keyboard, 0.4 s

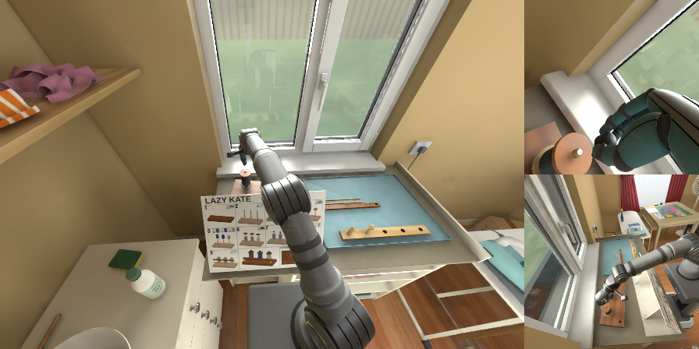R -83 518 621, 0 100 0, -27 0 96, 12, tips 13 28 104, 18 51 105, 3 53 105. Base. Camera 717, 0 69 72, 100 0 0

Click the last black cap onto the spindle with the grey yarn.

> a1 f22 s1 x11
